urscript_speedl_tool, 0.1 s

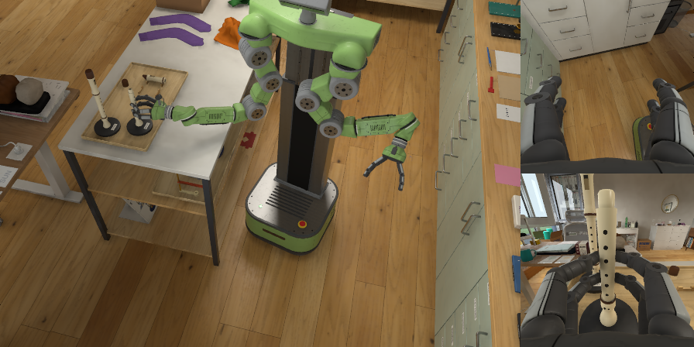R -544 1463 1576, -97 -3 23, 23 0 97, 14, tips 19 -14 144, 18 16 144, -18 15 144, -18 -14 145. L 517 1526 1208, -37 64 -67, -86 3 50, 126, tips 18 74 147, 18 -74 147, -18 -74 147, -18 74 147. Base. Camera 1607, 1 78 63, 100 -1 0

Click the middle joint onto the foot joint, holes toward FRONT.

speedl(in_tool([0.000, 0.001, 0.003, 0.18, -0.02, -0.04]), a=5) # right
rq_move(254) # right
set_thumb([0.000, 0.000, 0.000]) # right
set_index([0.000, 0.000, 0.000]) # right
set_middle([0.000, 0.000, 0.000]) # right
set_ring([0.000, 0.000, 0.000]) # right
speedl(in_tool([0.000, 0.000, 0.000, 0.00, 0.00, 0.00]), a=5) # left
rq_move(0) # left
set_thumb([0.000, 0.000, 0.000]) # left
set_index([0.000, 0.000, 0.000]) # left
set_middle([0.000, 0.000, 0.000]) # left
set_ring([0.000, 0.000, 0.000]) # left
set_base([0.000, 0.000, 0.00])
